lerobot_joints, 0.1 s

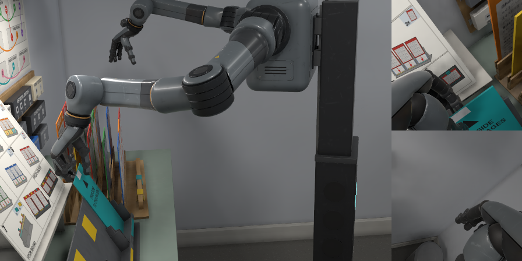R joints 58 61 -34 61 -128 71 -149, 723 -394 357, 0 0 -100, 91 -42 0, 96, tips 17 -13 122, 29 106 123, 6 107 125, -18 107 121. L joints 10 74 -23 111 58 -73 55, 506 392 199, -31 -16 -94, -87 -34 35, 15, tips 17 -31 124, 25 -62 125, 6 -62 124, -13 -42 62. Torso joints 768. Base. Camera -176 1572 689, 29 -92 -28, -96 -29 -4
{"right_j1.pos": 57.5, "right_j2.pos": 61.0, "right_j3.pos": -34.2, "right_j4.pos": 61.4, "right_j5.pos": -127.5, "right_j6.pos": 71.0, "right_j7.pos": -148.6, "right_grip.pos": 100, "right_thumb_x.pos": 16.9, "right_thumb_y.pos": -12.7, "right_thumb_z.pos": 121.9, "right_index_x.pos": 29.1, "right_index_y.pos": 106.0, "right_index_z.pos": 123.5, "right_middle_x.pos": 5.6, "right_middle_y.pos": 107.0, "right_middle_z.pos": 124.6, "right_ring_x.pos": -18.0, "right_ring_y.pos": 106.8, "right_ring_z.pos": 121.1, "left_j1.pos": 9.9, "left_j2.pos": 73.8, "left_j3.pos": -22.6, "left_j4.pos": 111.5, "left_j5.pos": 58.1, "left_j6.pos": -72.9, "left_j7.pos": 54.9, "left_grip.pos": 15, "left_thumb_x.pos": 16.8, "left_thumb_y.pos": -31.2, "left_thumb_z.pos": 123.6, "left_index_x.pos": 24.9, "left_index_y.pos": -62.5, "left_index_z.pos": 125.1, "left_middle_x.pos": 5.6, "left_middle_y.pos": -62.3, "left_middle_z.pos": 124.5, "left_ring_x.pos": -13.3, "left_ring_y.pos": -41.6, "left_ring_z.pos": 61.5, "t1.pos": 768.2, "forward.pos": 0.0, "left.pos": 0.0, "turn_left.pos": 0.0}

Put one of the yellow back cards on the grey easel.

{"right_j1.pos": 57.5, "right_j2.pos": 61.0, "right_j3.pos": -34.2, "right_j4.pos": 61.4, "right_j5.pos": -127.5, "right_j6.pos": 71.0, "right_j7.pos": -148.6, "right_grip.pos": 100, "right_thumb_x.pos": 16.8, "right_thumb_y.pos": -12.7, "right_thumb_z.pos": 121.9, "right_index_x.pos": 29.1, "right_index_y.pos": 105.9, "right_index_z.pos": 123.5, "right_middle_x.pos": 5.6, "right_middle_y.pos": 107.0, "right_middle_z.pos": 124.6, "right_ring_x.pos": -18.0, "right_ring_y.pos": 106.8, "right_ring_z.pos": 121.1, "left_j1.pos": 10.3, "left_j2.pos": 73.9, "left_j3.pos": -22.5, "left_j4.pos": 111.4, "left_j5.pos": 58.4, "left_j6.pos": -73.2, "left_j7.pos": 54.8, "left_grip.pos": 16, "left_thumb_x.pos": 17.1, "left_thumb_y.pos": -31.0, "left_thumb_z.pos": 123.6, "left_index_x.pos": 25.3, "left_index_y.pos": -63.3, "left_index_z.pos": 125.1, "left_middle_x.pos": 5.6, "left_middle_y.pos": -62.3, "left_middle_z.pos": 124.4, "left_ring_x.pos": -13.3, "left_ring_y.pos": -40.6, "left_ring_z.pos": 66.5, "t1.pos": 768.2, "forward.pos": 0.1, "left.pos": 0.0, "turn_left.pos": 0.0}
